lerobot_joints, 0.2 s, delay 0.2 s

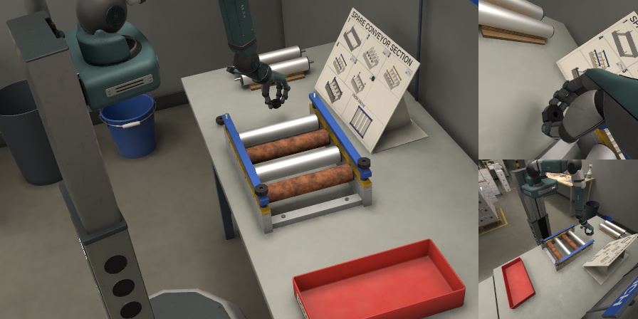R joints -18 80 95 -31 0, 555 180 86, 0 0 -100, 95 32 0, 26, tips 15 25 124, 24 66 125, 6 67 125. Torso joints 936. Base. Camera -205 -1425 1220, 28 75 -60, 89 -44 -12
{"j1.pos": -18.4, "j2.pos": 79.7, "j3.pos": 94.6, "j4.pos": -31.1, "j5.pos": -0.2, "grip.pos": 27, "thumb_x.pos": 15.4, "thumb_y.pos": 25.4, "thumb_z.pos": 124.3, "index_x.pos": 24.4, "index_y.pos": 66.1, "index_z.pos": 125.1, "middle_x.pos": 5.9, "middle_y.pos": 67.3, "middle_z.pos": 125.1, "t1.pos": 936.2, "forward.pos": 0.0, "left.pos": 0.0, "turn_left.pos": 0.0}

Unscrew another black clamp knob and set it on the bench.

{"j1.pos": -19.5, "j2.pos": 89.6, "j3.pos": 85.6, "j4.pos": -32.5, "j5.pos": 0.0, "grip.pos": 12, "thumb_x.pos": 15.4, "thumb_y.pos": 46.4, "thumb_z.pos": 118.3, "index_x.pos": 22.7, "index_y.pos": 55.4, "index_z.pos": 122.2, "middle_x.pos": 5.6, "middle_y.pos": 56.7, "middle_z.pos": 121.4, "t1.pos": 936.3, "forward.pos": -0.1, "left.pos": 0.0, "turn_left.pos": 0.0}
